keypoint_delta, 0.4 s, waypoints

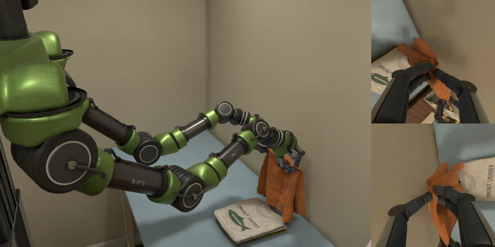R 372 619 1020, 44 88 17, -86 46 -21, 2, tips 0 -9 141, 12 9 145, -12 11 145. L 314 620 1165, 54 83 -11, 83 -55 -11, 0, tips 0 7 141, 12 -8 144, -12 -8 144. Base. Camera 1693, -1 39 92, 100 3 0

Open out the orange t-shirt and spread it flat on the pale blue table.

R500500500496502499504498501t500517491i500483492m500483492 L499501499505496501497501502t500482490i500515493m500515493 B500500500
